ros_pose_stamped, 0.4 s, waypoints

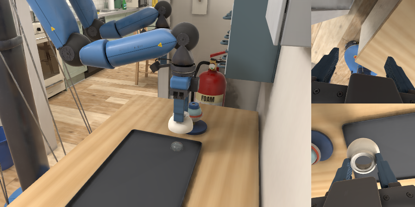R 533 -341 136, 0 0 -100, -36 -93 1, 49. L 516 129 169, 0 0 -100, 0 -100 0, 94. Base. Camera 421 -995 473, 5 91 -42, 100 -6 0
right_pose: {position: {x: 0.5334, y: -0.3413, z: 0.1359}, orientation: {x: 0.983, y: -0.183, z: 0.000, w: 0.003}}
right_gripper: {position: 0.0494}
left_pose: {position: {x: 0.5161, y: 0.1286, z: 0.1692}, orientation: {x: -1.000, y: 0.000, z: 0.000, w: 0.000}}
left_gripper: {position: 0.0940}
base: {forward: 0.0000, left: 0.0000, turn_left: 0.000}

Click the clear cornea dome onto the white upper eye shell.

right_pose: {position: {x: 0.6009, y: -0.2031, z: 0.1642}, orientation: {x: 0.983, y: -0.183, z: 0.000, w: 0.000}}
right_gripper: {position: 0.0442}
left_pose: {position: {x: 0.5160, y: 0.1288, z: 0.1692}, orientation: {x: -1.000, y: 0.000, z: 0.000, w: 0.000}}
